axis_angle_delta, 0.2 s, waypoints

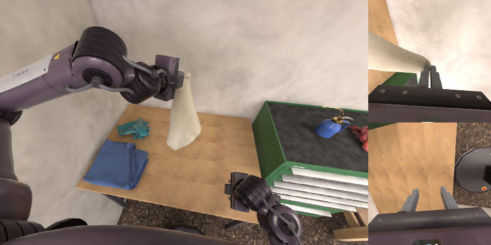R 323 -146 1015, 30 0 -95, -95 0 -30, 50. L 548 90 1355, 88 -24 -40, 39 -10 91, 4. Base. Head 9 49. Camera 131 12 1605, 65 10 -75, 15 -99 0

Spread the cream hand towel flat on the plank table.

right position: -0.1 -0.1 0.0; rotation: 0.04 1.00 0.08 0.3
left position: 0.0 0.0 0.0; rotation: -0.64 0.71 -0.29 0.2; gripper: 0.0
base: 0.0 0.0 0.0
head: -0.1 -0.2
